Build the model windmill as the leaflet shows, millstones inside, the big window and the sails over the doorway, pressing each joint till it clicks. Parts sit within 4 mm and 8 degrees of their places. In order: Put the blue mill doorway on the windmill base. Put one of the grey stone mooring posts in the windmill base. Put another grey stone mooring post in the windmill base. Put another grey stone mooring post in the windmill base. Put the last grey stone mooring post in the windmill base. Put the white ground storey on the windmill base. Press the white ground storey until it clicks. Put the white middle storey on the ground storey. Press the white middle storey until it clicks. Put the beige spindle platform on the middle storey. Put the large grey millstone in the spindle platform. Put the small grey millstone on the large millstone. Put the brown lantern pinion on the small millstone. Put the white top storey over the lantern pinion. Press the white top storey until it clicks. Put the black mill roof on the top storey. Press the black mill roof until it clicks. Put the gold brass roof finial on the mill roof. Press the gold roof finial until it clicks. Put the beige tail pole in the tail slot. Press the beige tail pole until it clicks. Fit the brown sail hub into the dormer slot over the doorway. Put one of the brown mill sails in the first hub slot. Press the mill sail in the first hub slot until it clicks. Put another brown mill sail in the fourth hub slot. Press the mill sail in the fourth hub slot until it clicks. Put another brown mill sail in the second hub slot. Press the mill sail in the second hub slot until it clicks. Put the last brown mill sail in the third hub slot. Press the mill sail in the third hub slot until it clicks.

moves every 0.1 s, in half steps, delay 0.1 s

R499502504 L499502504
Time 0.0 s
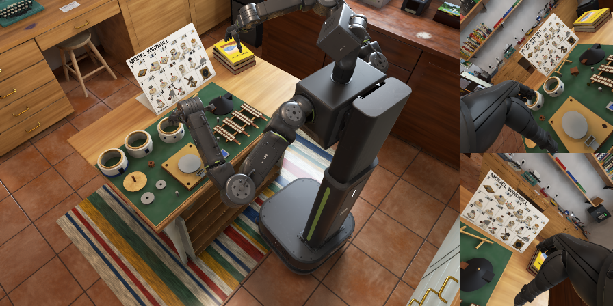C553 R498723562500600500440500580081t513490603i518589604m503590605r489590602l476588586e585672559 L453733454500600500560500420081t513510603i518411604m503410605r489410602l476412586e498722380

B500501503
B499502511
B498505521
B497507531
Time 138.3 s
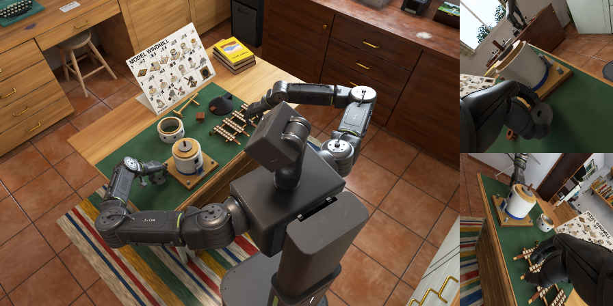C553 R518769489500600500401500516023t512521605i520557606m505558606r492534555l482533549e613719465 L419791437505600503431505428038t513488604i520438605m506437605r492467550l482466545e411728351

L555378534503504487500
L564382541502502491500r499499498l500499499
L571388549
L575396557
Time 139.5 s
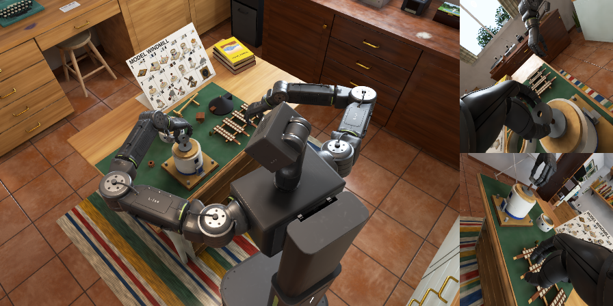C553 R519769489500600500401500516023t512521605i520557606m505558606r492534555l482533549e613720465 L448757460502600502431503428038t513488604i520438605m506437605r491466548l482466544e414711372

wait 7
L500500497
hold
hold
hold
L500504497501500498500
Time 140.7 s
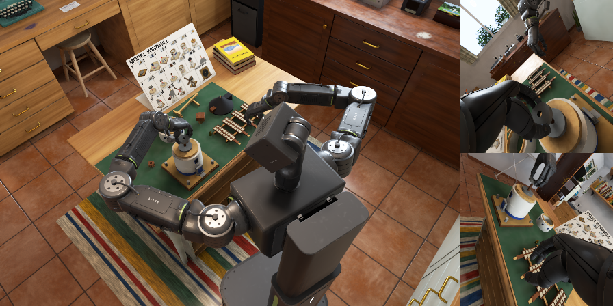C553 R519769489500600500401500516023t512521605i520557606m505558606r492534555l482533549e613720465 L447757460502600502431503428038t513488604i520438605m506437605r491466548l482466544e414711372

L497512498502500497500
L497516498
L498518499
L500524497
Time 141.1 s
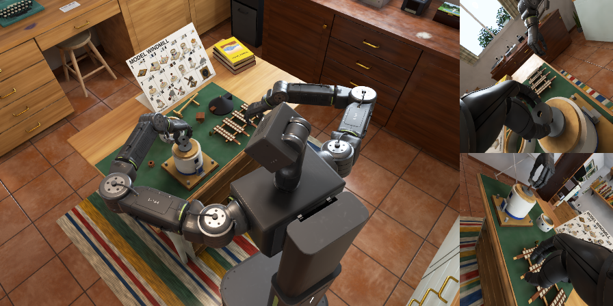C553 R519769489500600500401500516023t512521605i520557606m505558606r492534555l482533549e613720465 L447759460503600503431504428038t513488604i520438605m506437606r491466548l482466544e414712371

L501530498
L501534498502500501500
L501534498
L500524497
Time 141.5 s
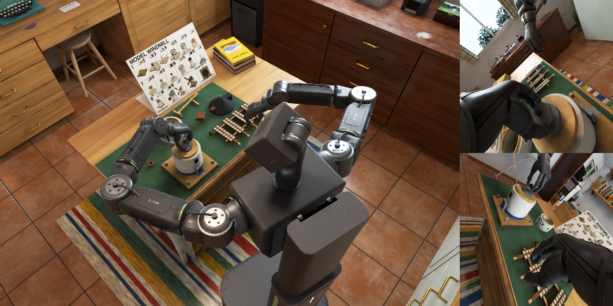C553 R519769489500600500401500516023t512521605i520557606m505558606r492534555l482533549e613720465 L447764461503600503431504428038t513488604i520438605m506437605r491466548l482466544e414715371

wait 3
L501502498
hold
hold
Lt501493499i500503499m500503499r500499500
L501500498t501500500i500500501m500501500r500500499
Lt500501500i500499500m500499500r500501500
Lt500501500i500498500m500498500r500501500
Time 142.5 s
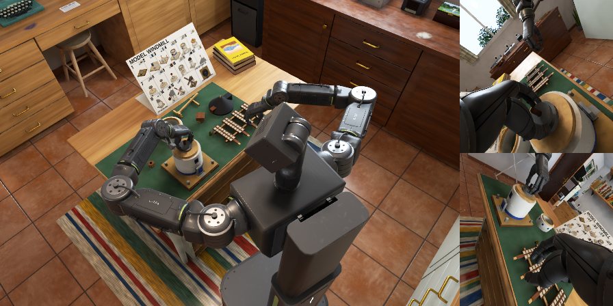C553 R519769489500600500401500516023t512521605i520557606m505558606r492534555l482533549e613720465 L447766461503600504431504428040t513489604i520437606m506437606r491465547l482466543e414716371

Lt500502500i500498500m500497500
Lt500503500i500497500m500497500
Lt500507500i500493500m500493500r500500502l500501502
Lt500508500r500499504l501502503
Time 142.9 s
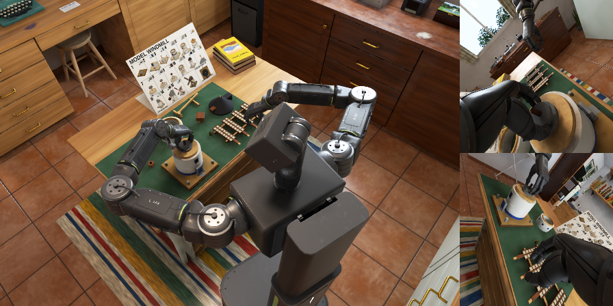C553 R519769489500600500401500516023t512521605i520557606m505558606r492534555l482533549e613720465 L447766461503600504431504428045t513491604i520434606m506433606r492466548l482466544e414716371

Lr500500504l500501504
L500490497i500497500m500497500r500500502
L501468496i500496500m500496500r500500502
L495448496500496500500t500499500l500500501e498472499
